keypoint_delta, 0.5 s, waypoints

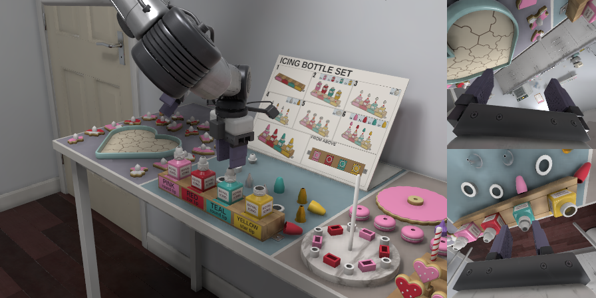R 18 433 1009, 0 100 0, 57 0 -82, 38. L -164 431 1387, -53 64 -56, 14 -59 -80, 94. Base. Camera 570, 0 38 93, 100 0 0

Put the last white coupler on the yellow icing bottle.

R543549682500500501500500501 L500500501 B500500500
